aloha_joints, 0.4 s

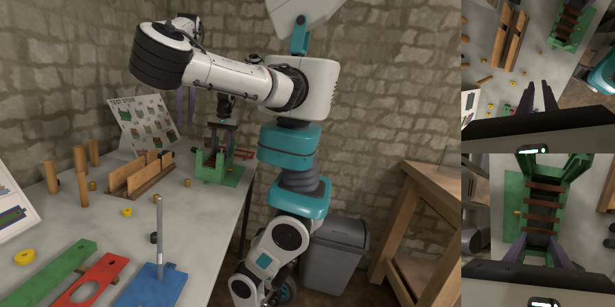R joints 106 18 -119 116 -86 62 -9, 348 -53 75, 0 0 -100, 98 21 0, 57. L joints 104 67 -77 129 -69 106 18, 320 265 271, 0 0 -100, -74 -67 0, 20. Torso joints 376. Base. Camera -88 821 430, 38 -86 -34, -90 -43 10
[1.821, 1.163, -1.349, 2.245, -1.200, 1.855, 0.314, 0.16, 1.850, 0.311, -2.080, 2.019, -1.495, 1.081, -0.161, 0.45, 0.376, 0.000, 0.000, 0.000]

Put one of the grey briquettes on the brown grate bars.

[1.821, 1.163, -1.349, 2.245, -1.200, 1.855, 0.314, 0.16, 1.844, 0.307, -2.083, 2.017, -1.503, 1.077, -0.157, 0.53, 0.376, 0.000, 0.000, 0.000]
